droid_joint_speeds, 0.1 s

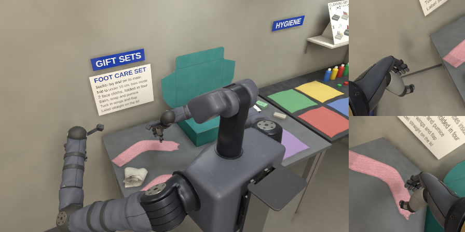R joints 82 30 -100 89 -134 65 -99, 634 -118 905, 0 0 -100, 99 -12 0, 42, tips 15 19 124, 21 75 125, 4 75 125, -13 76 122, -28 78 109. L joints 56 42 -40 90 43 -82 32, 649 289 1009, 0 0 -100, -100 -5 0, 42, tips 15 -19 124, 21 -75 126, 4 -76 125, -13 -76 122, -28 -78 109. Torso joints 720. Base. Camera -282 430 1809, 66 -48 -58, -61 -79 -3

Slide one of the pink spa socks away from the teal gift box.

[-0.04, 0.04, 0.00, -0.02, -0.05, 0.09, 0.17, 0.57, 0.000, 0.000, 0.000, 0.000, 0.000, 0.000, 0.000, 0.000, 0.000, 0.000, 0.000, 0.000, 0.000, 0.000, 0.000, 0.04, -0.38, -0.16, -0.29, -0.24, 0.17, 0.03, 0.56, 0.000, 0.000, 0.000, 0.000, 0.000, 0.000, 0.000, 0.000, 0.000, 0.000, 0.000, 0.000, 0.000, 0.000, 0.000, 0.000, 0.000, 0.000, 0.00]
